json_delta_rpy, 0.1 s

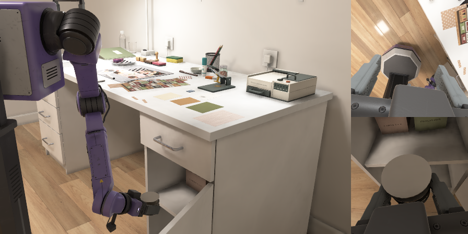R 182 -401 434, 71 -50 -50, -58 -82 0, 67. L 573 -15 1047, 0 0 -100, 0 -100 0, 94. Camera -826 -598 1124, 94 9 -33, 10 -99 0

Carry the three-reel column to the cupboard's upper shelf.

{"right": {"position": {"x": -0.1, "y": 0.0, "z": -10.9}, "grip": 0.68}, "left": {"position": {"x": -0.1, "y": -0.1, "z": -11.4}}}
